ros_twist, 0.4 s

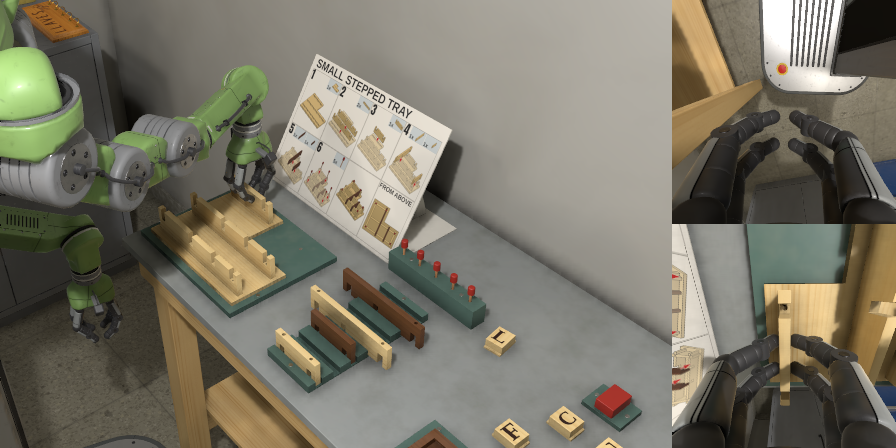R 506 226 865, -1 0 -100, -96 -28 1, 8, tips 18 -11 147, 18 13 147, -18 13 147, -18 -12 147. L 134 195 630, 0 0 -100, -100 0 0, 9, tips 18 13 147, 18 -12 146, -18 -12 147, -18 13 146. Base. Camera 27 -1282 1980, 33 72 -61, 91 -41 0

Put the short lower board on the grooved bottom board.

right_twist: {linear: {x: 0.000, y: 0.000, z: 0.000}, angular: {x: 0.00, y: 0.00, z: 0.00}}
right_gripper: {position: 0.018}
right_thumb: {thumb_x: 0.000, thumb_y: -0.016, thumb_z: 0.001}
right_index: {index_x: 0.000, index_y: 0.013, index_z: 0.001}
right_middle: {middle_x: 0.000, middle_y: 0.013, middle_z: 0.001}
right_ring: {ring_x: 0.000, ring_y: -0.015, ring_z: 0.001}
left_twist: {linear: {x: 0.000, y: 0.000, z: 0.000}, angular: {x: 0.00, y: 0.00, z: 0.00}}
left_gripper: {position: 0.010}
left_thumb: {thumb_x: 0.000, thumb_y: 0.000, thumb_z: 0.000}
left_index: {index_x: 0.000, index_y: 0.000, index_z: 0.000}
left_middle: {middle_x: 0.000, middle_y: 0.000, middle_z: 0.000}
left_ring: {ring_x: 0.000, ring_y: 0.000, ring_z: 0.000}
cmd_vel: {linear: {x: 0.000, y: 0.000}, angular: {z: 0.000}}
